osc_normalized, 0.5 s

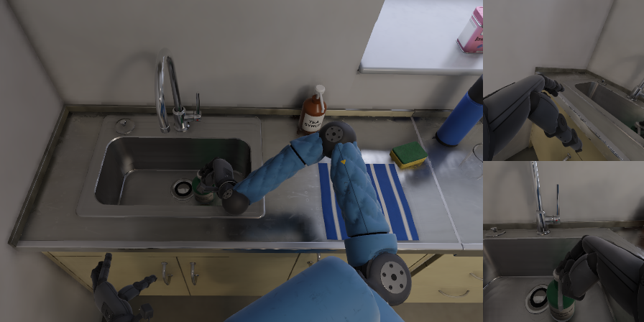R 689 -235 -19, 64 20 -74, 48 -86 18, 0, tips 23 44 81, 24 49 124, 6 44 75, -13 40 67. L 566 108 56, 43 -70 -57, -89 -44 -14, 96, tips 17 13 122, 29 -106 123, 6 -107 125, -18 -107 121. Camera 204 120 891, 39 -42 -82, -71 -70 3

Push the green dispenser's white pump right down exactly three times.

[0.031, -0.011, 0.278, 0.001, -0.005, 0.000, 1.00, 0.000, 0.000, 0.000, -0.001, -0.007, 0.003, 0.000, 0.000, 0.000, 0.000, 0.000, 0.000, 0.002, -0.005, -0.001, 0.000, 0.000, 0.000, -1.00, 0.000, 0.000, 0.000, 0.000, 0.000, 0.000, 0.000, 0.000, 0.000, 0.000, 0.000, 0.000]
